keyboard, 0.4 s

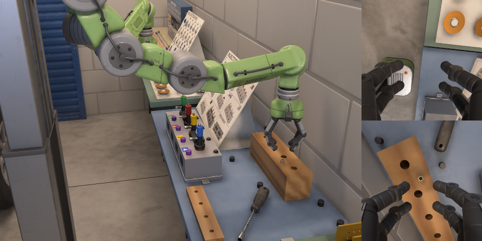R 295 542 1034, 0 100 0, -99 0 16, 34, tips 18 -25 147, 18 25 147, -18 25 147, -18 -25 147. L -153 484 1638, 0 100 0, 96 0 27, 55, tips 18 36 147, 18 -36 146, -18 -36 147, -18 37 146. Base. Camera 682, -1 41 91, 100 2 0

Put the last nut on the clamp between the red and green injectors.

R> a4 f3 q15 x1 L> x1
